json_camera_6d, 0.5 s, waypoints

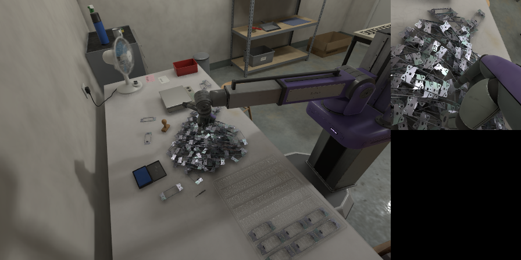R 35 -2 1031, -13 87 48, 40 -40 82, 24, tips 14 17 123, 15 78 123, 6 36 86, -8 31 78, -18 32 70. Base. Camera 819, -9 -73 -68
{"arm": {"position": [0.035, -0.002, 1.031], "rotation": [-0.905, -0.305, 0.296, 0.403, -0.396, 0.825], "gripper": 0.024, "thumb": [0.014, 0.017, 0.123], "index": [0.015, 0.078, 0.123], "middle": [0.006, 0.036, 0.086], "ring": [-0.008, 0.031, 0.078], "little": [-0.018, 0.032, 0.070]}, "base": [0.000, 0.000, 0.000]}

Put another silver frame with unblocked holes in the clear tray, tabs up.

{"arm": {"position": [-0.032, 0.009, 1.093], "rotation": [-0.966, 0.010, 0.259, 0.206, -0.576, 0.791], "gripper": 0.024, "thumb": [0.014, 0.017, 0.123], "index": [0.015, 0.077, 0.123], "middle": [0.006, 0.036, 0.087], "ring": [-0.008, 0.031, 0.077], "little": [-0.018, 0.032, 0.071]}, "base": [0.000, 0.000, 0.000]}
